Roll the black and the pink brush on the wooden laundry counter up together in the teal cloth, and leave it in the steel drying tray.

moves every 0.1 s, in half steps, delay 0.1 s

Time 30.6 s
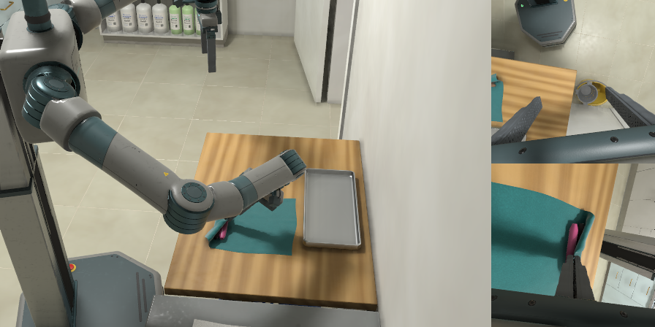C537 R486778547435576508424435508002e466711485 L468712664500600500478500598128e423660735

R546518493e526486538
R542516494
R534512494
R522506498
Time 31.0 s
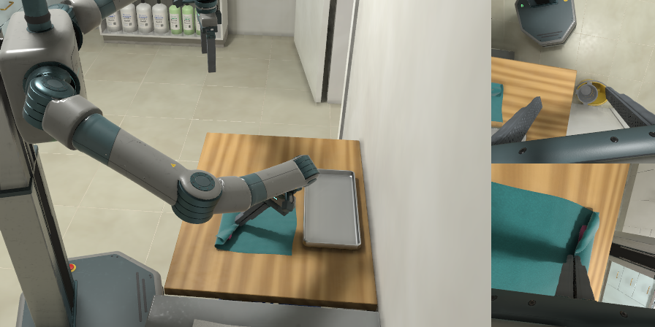C537 R494781546435576508425435508002e471709491 L468712664500600500478500598128e423660735

R508502500499500498514
hold
hold
hold
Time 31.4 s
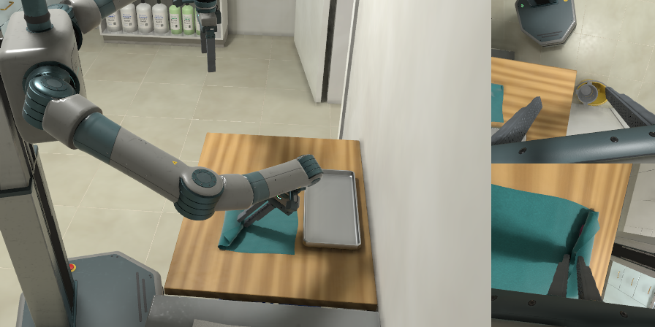C537 R497780546436576508424435508015e472709494 L467712665500600500478500598128e423660735

R499506498
R508496498499500498500
R515484496499500496500
R524472495498500494500
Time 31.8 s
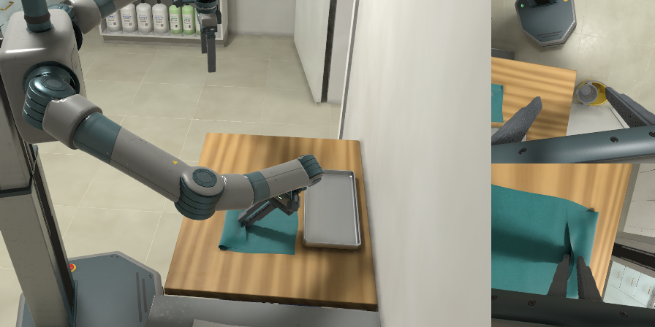C537 R497780546436576507424436508016e472709494 L468712665500600500478500598128e423660735

R524466497500500494500
R516472499
hold
R500494500499500498500
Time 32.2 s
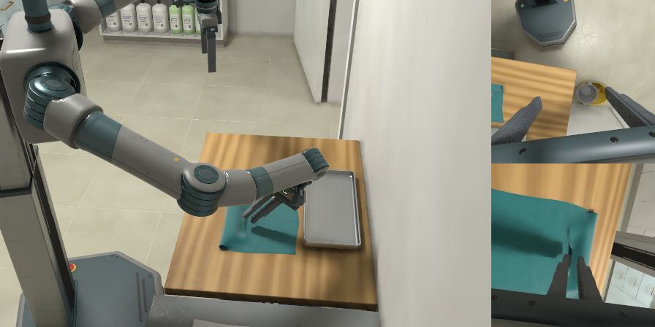C537 R501776546438578507422438509016e473706494 L468712664500600500478500598128e423660735

hold
hold
hold
R498494499 L498494501
R498482501e505484509 L498482501e502486499
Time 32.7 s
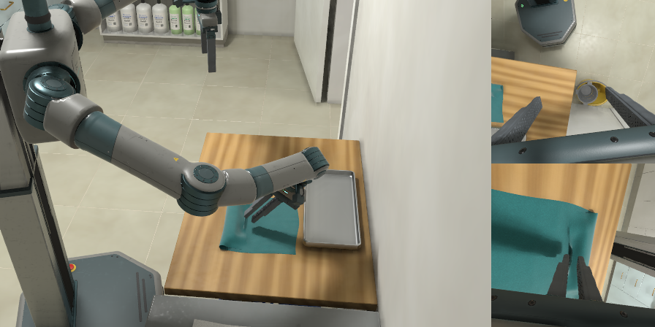C537 R502776546439579507422438509016e473706494 L468712664500600500478500598128e423660735

R498464501e505466509 L498464499e502468499
R498446501e505450509 L498446499e501452498
R496436499e504446507 L496438499e503448497
R496434499e504444507 L496436501e503446497
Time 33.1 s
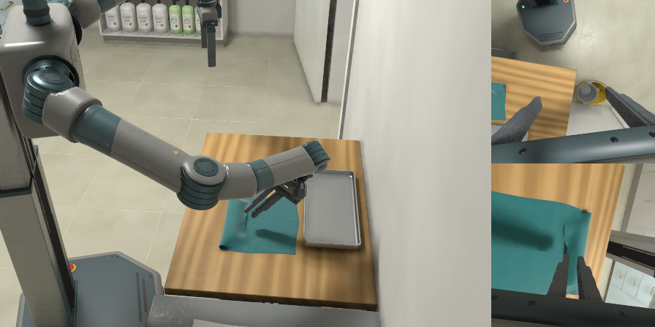C537 R502768546439579507422438509016e473698494 L468704664500600500478500598128e423653735

R498438501e505444509 L498440501e502446499
R498442501e505446509 L498442501e502446499
R498450501e505450511 L498450501e502450499
R498462501e503458512 L498462501e502460499
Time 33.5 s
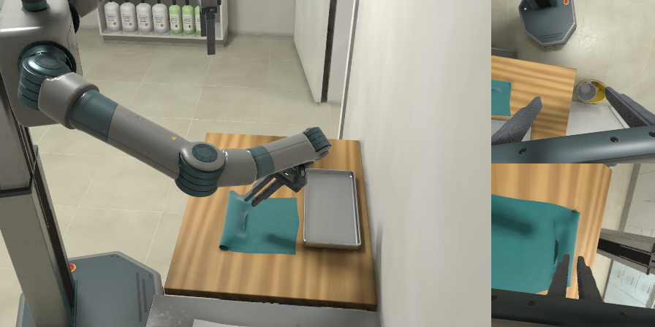C537 R502759546439579507422438509016e473691494 L468695664500600500478500598128e423645735

hold
hold
hold
hold
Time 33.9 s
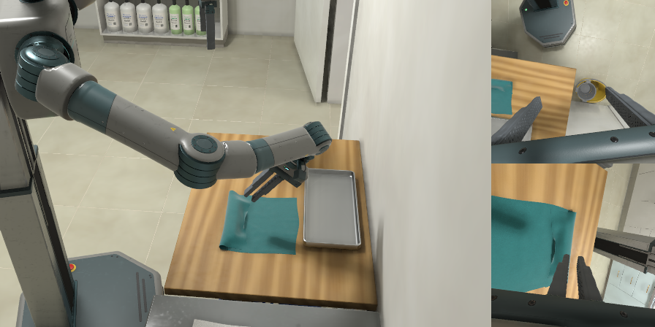C537 R502756546439579507422438509016e473686494 L468692664500600500478500598128e423640735

hold
hold
R494498500502492491500
R492502500505484480500
R488508501508472462500
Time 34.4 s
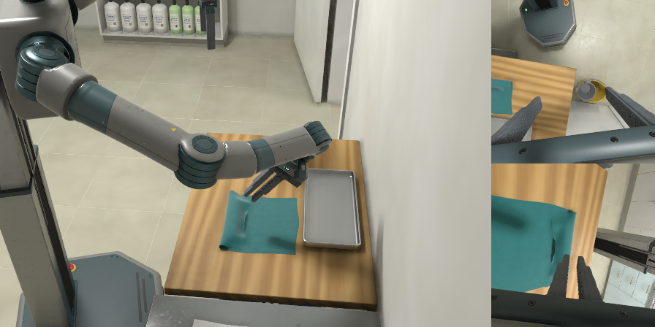C537 R502756546439579507421439508016e473685494 L468692664500600500478500598128e423640735

R488512503510464447500
R487512506513456436500
R487512506512452434500
R485512506506448434500
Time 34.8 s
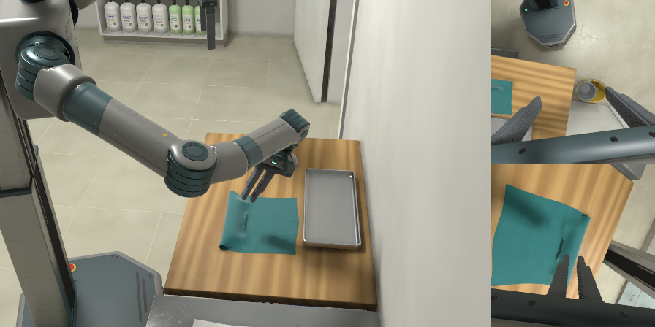C537 R500758546467594501407468485016e466683480 L468692664500600500478500598128e423640735

R483514507500446434500
R482512509494446435500
R482512509489446434500
R482514509486446435500
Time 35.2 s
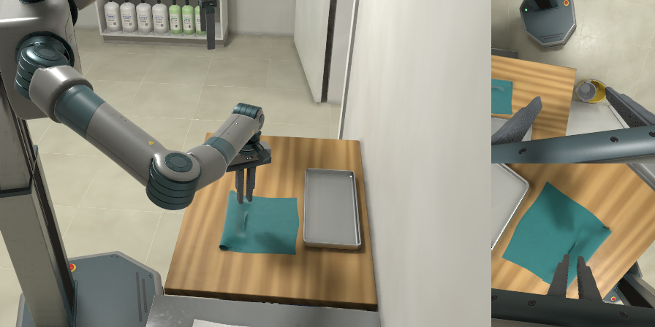C537 R498761547502600497409500458016e461683473 L468692664500600500478500598128e423640735

R484514509480446437500
R486514508474448437500e491534507
R488512508467452437503
R488516510465454435500
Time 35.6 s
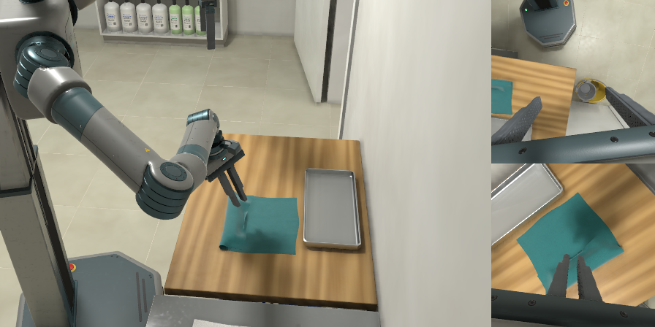C537 R495764548545589492436526427016e457689471 L468692664500600500478500598128e423640735

R488518510463456436532
R490520509457460437500
R491518507451466437529
R493518506447472438500
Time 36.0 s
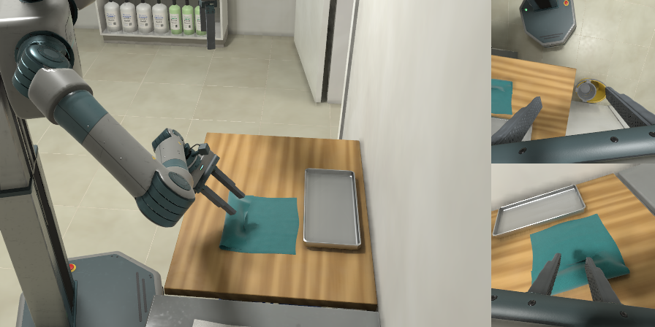C537 R494768549576564490467524409064e456701478 L468692664500600500478500598128e423640735

R494518508450474442513e486586558
R494516508459478451500e473576537
R493512506469484463500e466564518
R495506504481492478500e476538509
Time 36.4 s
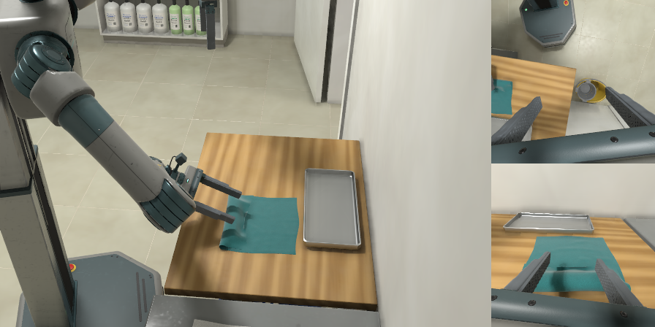C537 R493771550592536488485507401090e454712485 L468692665500600500478500598128e423640735

hold
R498498501
R498498501499500498500
hold
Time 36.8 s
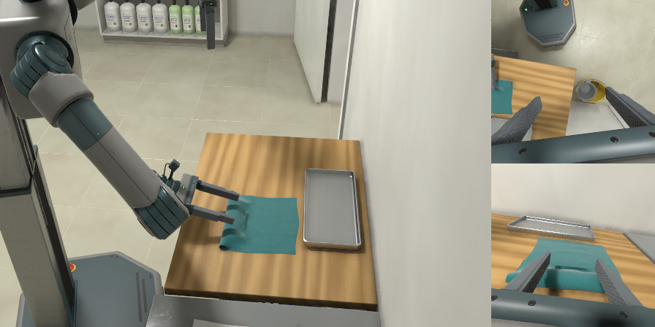C537 R492772551596526489489500401090e451717486 L468692664500600500478500598128e423640735

hold
L496498499
R502502499
R506512498e493506496
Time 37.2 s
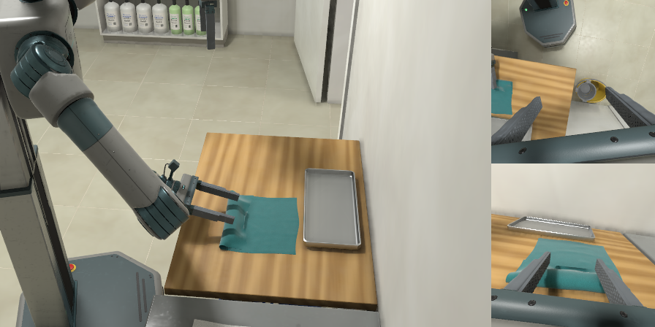C537 R492772551596526489489500401090e451717486 L468692664500600500478500598128e423640735

R510522497e486512494
R512528497e481516493
R510524497500498500500e486512494
hold
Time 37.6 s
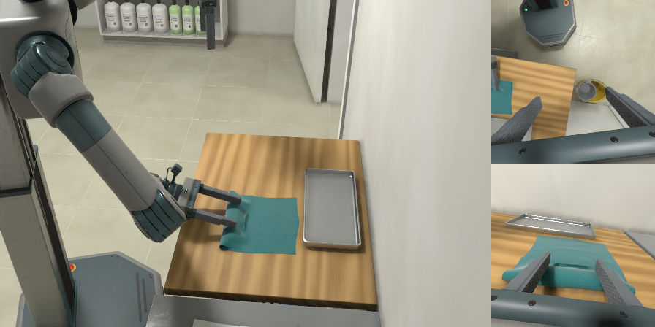C537 R494776551596526489489500401090e449719486 L468692664500600500478500598128e423640735

hold
hold
hold
R504504499
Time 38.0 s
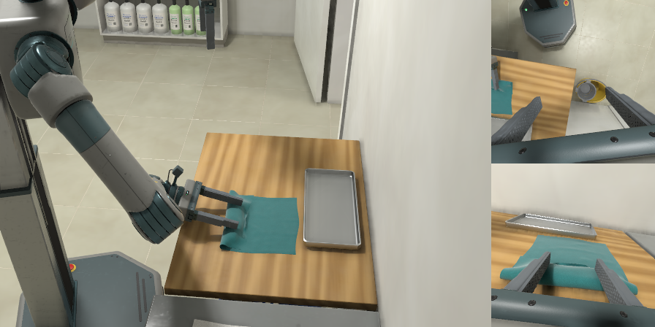C537 R495776551596525490489499401090e448720485 L467692665500600500478500598128e423640735

R513506496502500501500
R524508495
R530508496
R534510494
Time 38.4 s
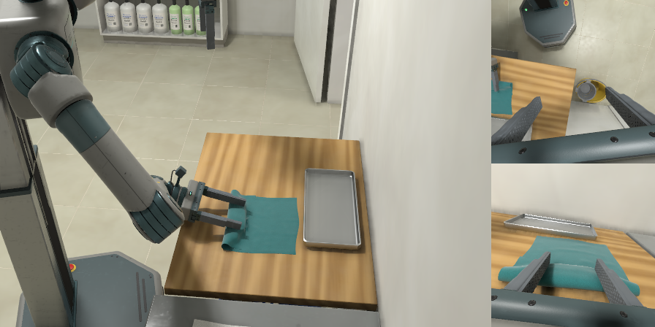C537 R498776550596525490489499401090e449719485 L467692665500600500478500598128e423640735

R536510494
R534508494
R534508494
R536508494
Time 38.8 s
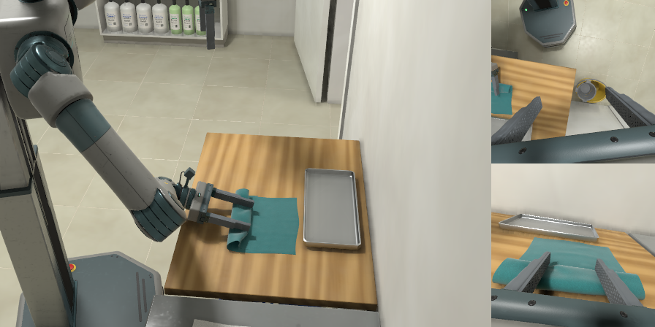C537 R504777550596525489489499401090e450717485 L467692665500600500478500598128e423640735

R536510494
R536510494
R534508494
R534510494
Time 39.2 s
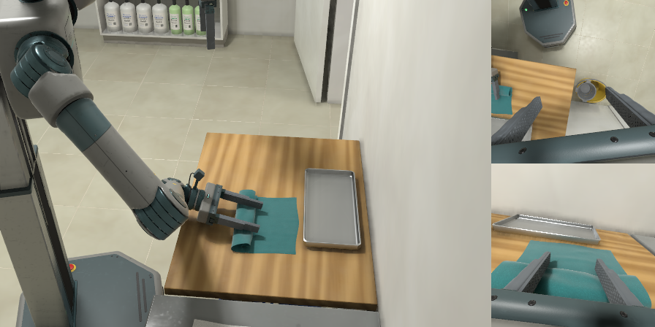C537 R511778549596525489489499401090e451716485 L468692665500600500478500598128e423640735

R536508494
R534510494
R534508494
R527508494
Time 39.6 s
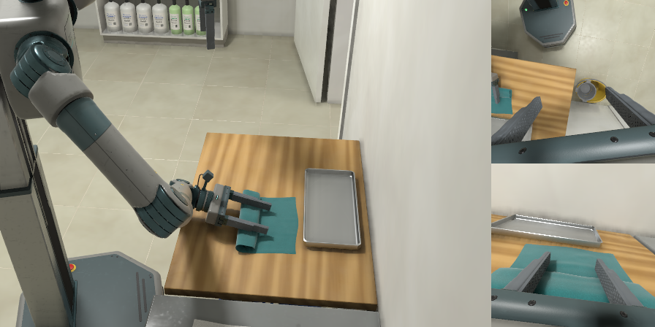C537 R517779548596526489489499401090e452714485 L467692665500600500478500598128e423640735

hold
hold
R498504499
hold
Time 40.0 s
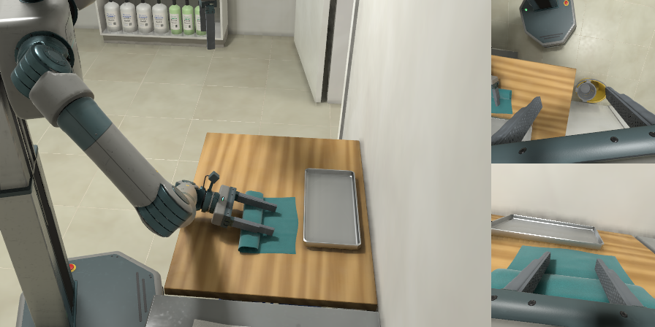C537 R520779548596526489489499401090e453714485 L468692665500600500478500598128e423640735

hold
hold
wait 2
R484502501
R468504503
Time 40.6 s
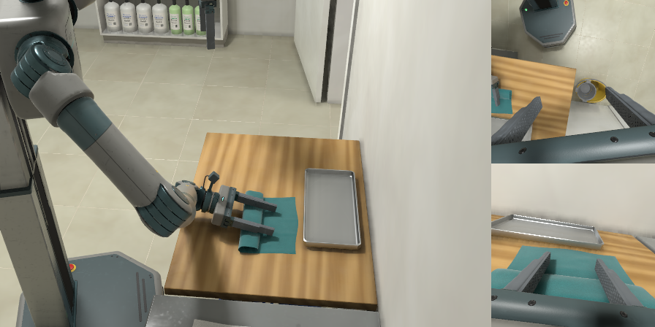C537 R520779548596526490489499401090e453714485 L468692665500600500478500598128e423640735

R450504506
R440504507
R438504508
R441504506
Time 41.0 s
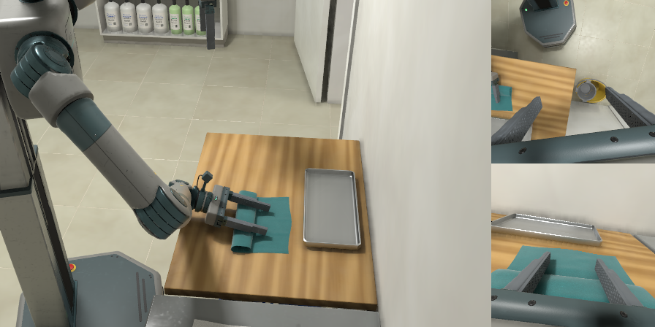C537 R514779548596526490490499401090e451715484 L468692664500600500478500598128e423640735

R456504504
R472504504
hold
hold
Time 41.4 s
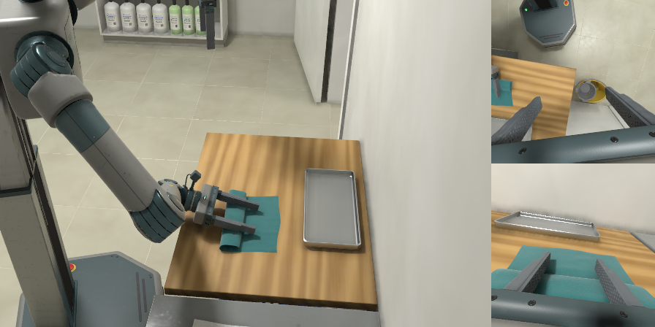C537 R507779549596526490490499401090e449718484 L467692665500600500478500598128e423640735

hold
R492488500
R482478503504502499500
R464468504
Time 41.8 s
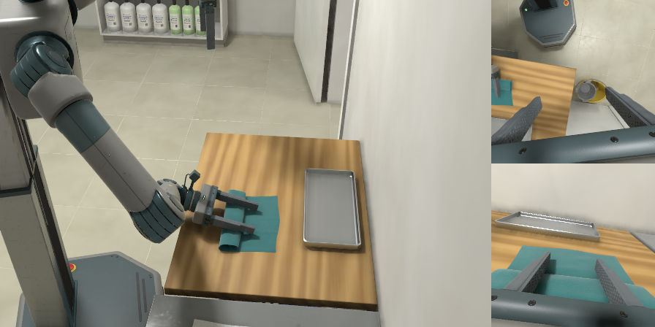C537 R506779549596526490490499401090e449718484 L468692665500600500478500598128e423640735

R446466507
R441476506
R448490507
R466508504
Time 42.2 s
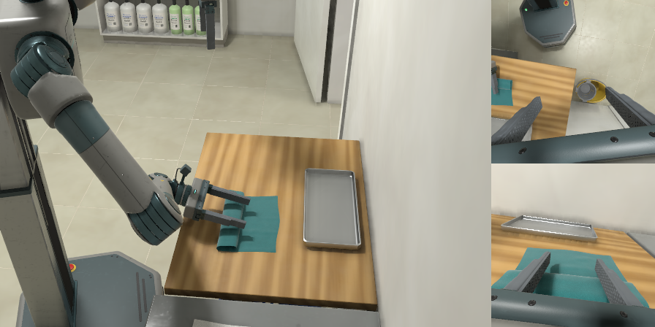C537 R499775550596526489489501401090e447718483 L468692664500600500478500598128e423640735

R480520504
R490518501
hold
hold
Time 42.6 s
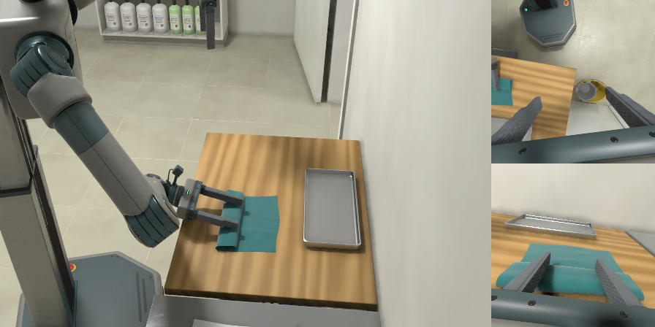C537 R495776551596525489489501401091e446721484 L468692665500600500478500598128e423640735

hold
R498508499502500501497
R496506499502500501509
hold
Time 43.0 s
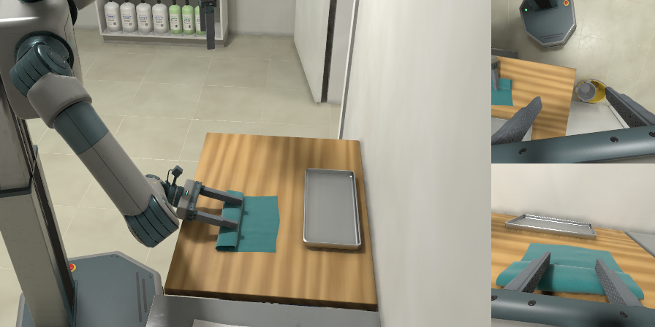C537 R495776551596524489489500401089e445722484 L468692665500600500478500598128e423640735

hold
hold
hold
R501508498
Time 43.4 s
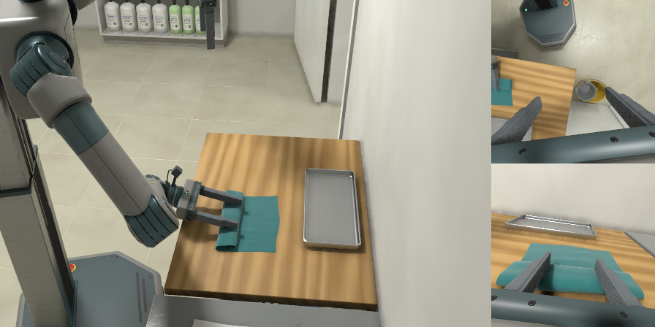C537 R495776551596524489489500401089e445722484 L468692665500600500478500598128e423640735

R513508496
R527510494
R542512494
R552514491503500503500
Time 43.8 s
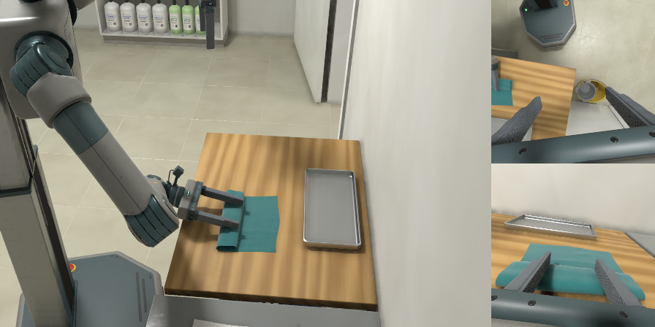C537 R496776551596524489488500401089e446721484 L467692665500600500478500598128e423640735

R556514492
R554512491
R554512491
R554514491
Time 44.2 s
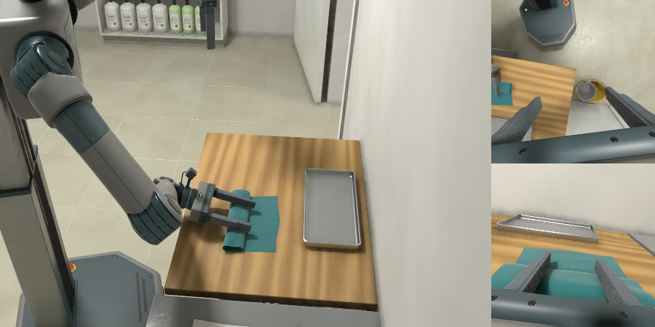C537 R506778550596525489488500401089e448719484 L468692665500600500478500598128e423640735

R550510492
R542510494
R526506497
hold
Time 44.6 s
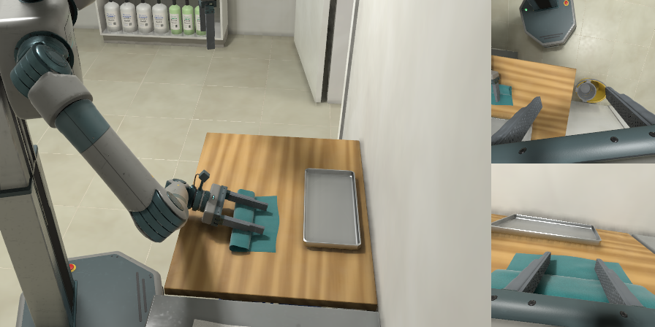C537 R515779548596526488488500401089e450717484 L467692665500600500478500598128e423640735

R504504499
hold
hold
hold
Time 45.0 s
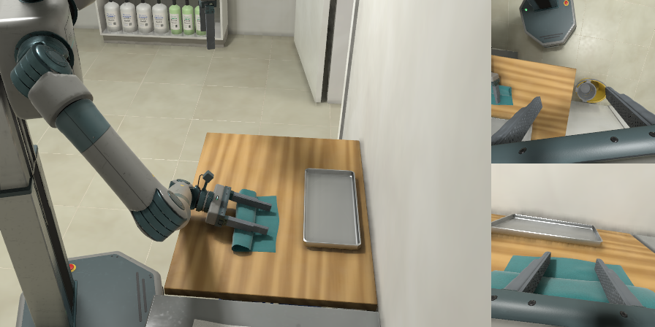C537 R516779548596526489488500401089e450717484 L468692665500600500478500598128e423640735

hold
R494488500
R484476501
R463466502
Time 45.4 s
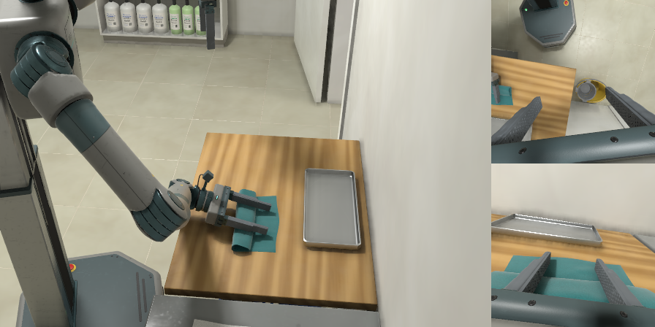C537 R516779548596526489488500401089e450717484 L468692665500600500478500598128e423640735

R441464504
R433476505
R439490505
R459508503
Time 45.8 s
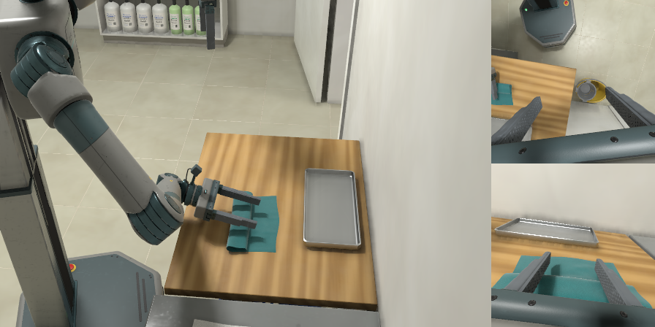C537 R507774549596526489489501401089e448717482 L468692664500600500478500598128e423640735

R476520505
R490518503
hold
R496506499501498502500
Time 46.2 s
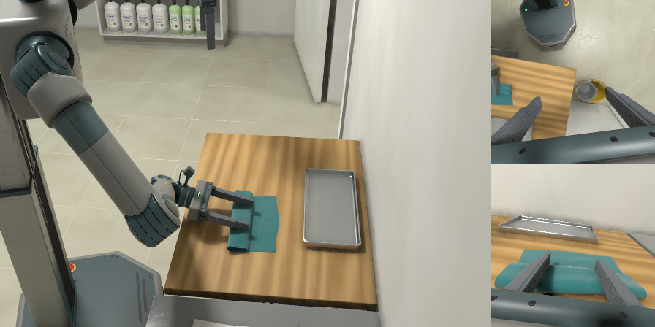C537 R503776550596525489488501401090e446719483 L468692665500600500478500598128e423640735

hold
hold
hold
R504506499
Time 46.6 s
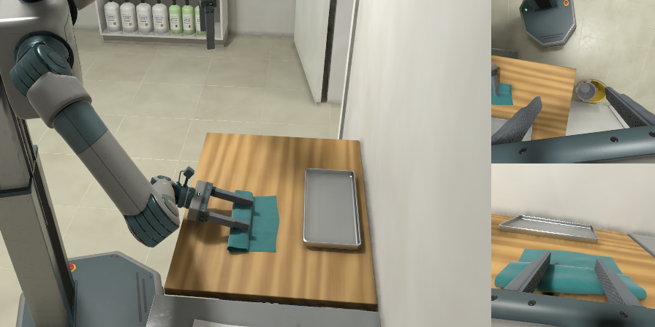C537 R503776550596525490489500401089e446719482 L467692665500600500478500598128e423640735

R516508498
R530510496
R542510494
R550514492
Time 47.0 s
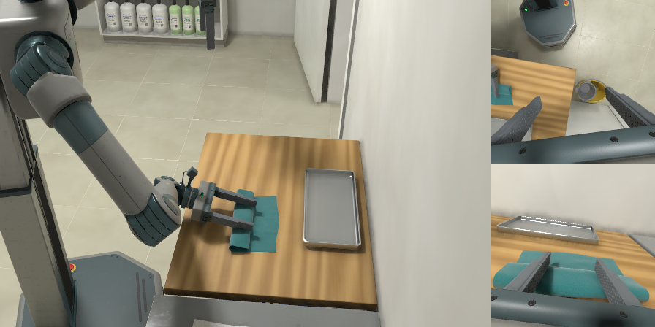C537 R506777549596525490489500401089e447719483 L467692665500600500478500598128e423640735

R554512491
R555510490
R554510493
R550510494
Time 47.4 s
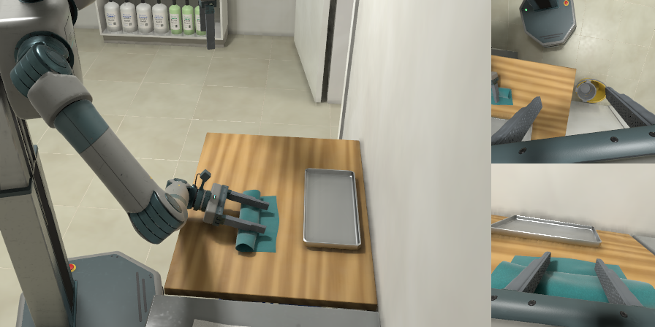C537 R517779548596526489489500401089e449717483 L468692665500600500478500598128e423640735

R546508493
R534508494
R520506496
hold
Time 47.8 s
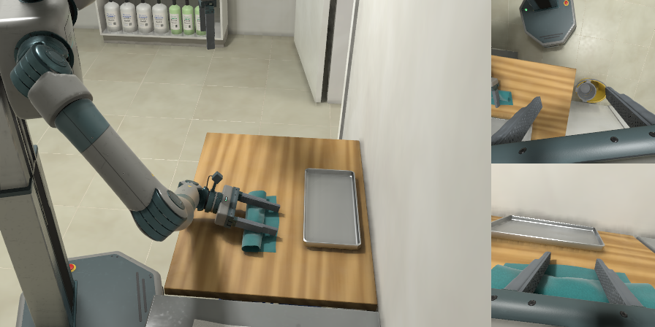C537 R523779547596526489489500401089e450716484 L468692665500600500478500598128e423640735

hold
hold
hold
R494488500
R485478500503500497500
